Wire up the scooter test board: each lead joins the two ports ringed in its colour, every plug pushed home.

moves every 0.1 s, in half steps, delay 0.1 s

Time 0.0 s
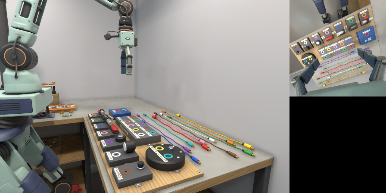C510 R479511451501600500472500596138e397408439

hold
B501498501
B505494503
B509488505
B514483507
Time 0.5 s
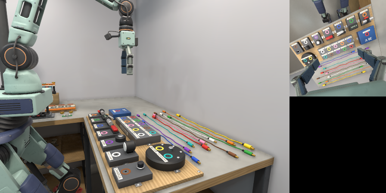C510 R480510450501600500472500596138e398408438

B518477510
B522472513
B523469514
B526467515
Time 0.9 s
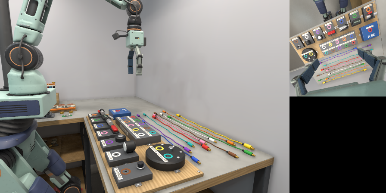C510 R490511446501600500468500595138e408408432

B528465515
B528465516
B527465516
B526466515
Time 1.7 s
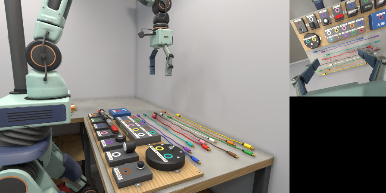C510 R518511437501600500460500592138e437408416

B509487506
B505493503
hold
hold
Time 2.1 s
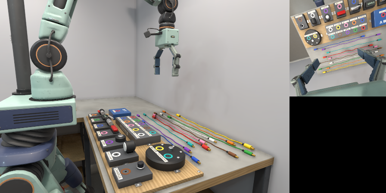C510 R522511436500600501459500591138e444408413

hold
hold
hold
R500504500
R500516500e500516500
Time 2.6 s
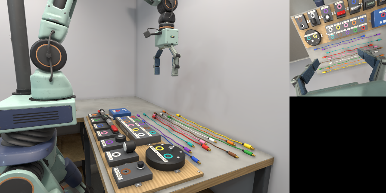C510 R522511436501600500459500591138e443408413

R500534500e500534500
R500546500e502544500
R500550500e502544502
R500548500e502544502
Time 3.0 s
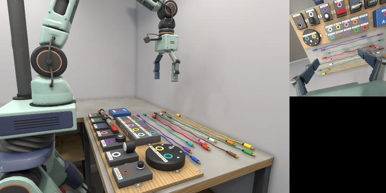C510 R522517436501600500459500591138e444414413

R500544500e500544500
R500540500e500542500
R500532500e498540498
R500518500e496528499
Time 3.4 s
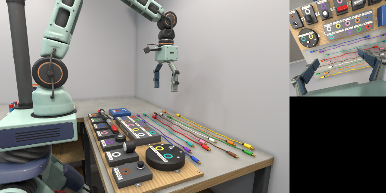C510 R522527436501600500459500591138e444424413

hold
hold
hold
hold
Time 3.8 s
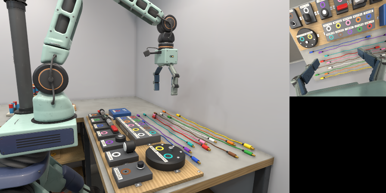C510 R522529436501600501459500591138e443427413

R508510480498496500460
R518518456494488499460
R526528436483466495460
R530532423472444493460
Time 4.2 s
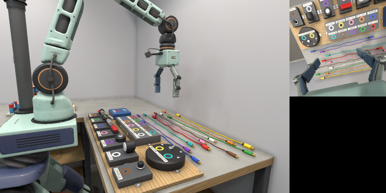C510 R524531431501600498455502589129e445428413

R530532425465432497460
R529530429459428500460
R530528433456428504460
R530526433453428509460
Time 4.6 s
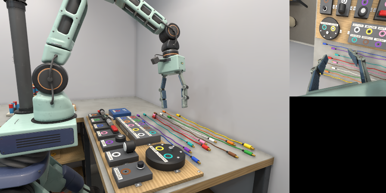C510 R531538416509597477421521557073e449429414

R530530435452430515467
R529534437451432520500
R528546442447434522500
R527558448450440524500
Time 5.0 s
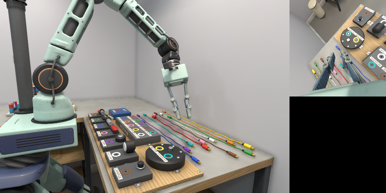C510 R537545401519586452402522502026e455433419

R522576457459456522500
R518590464472470515500
R510582478485484507500
R504558487
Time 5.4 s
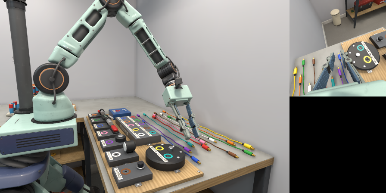C510 R542560392526572436407502465026e468443428

R499532496
R500516500500500500500
hold
hold
